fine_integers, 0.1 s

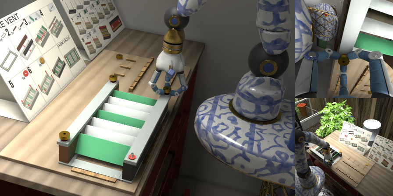R 336 13 84, 0 0 -100, 96 -28 0, 20, tips 0 -18 132, 15 8 132, -17 9 132. Camera 147 1092 707, 19 -84 -51, -96 -28 9
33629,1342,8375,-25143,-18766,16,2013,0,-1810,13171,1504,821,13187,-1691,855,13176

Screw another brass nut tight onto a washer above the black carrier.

33716,1344,8458,-29040,-11873,-1,553,0,-942,12653,271,204,12374,-458,141,12364
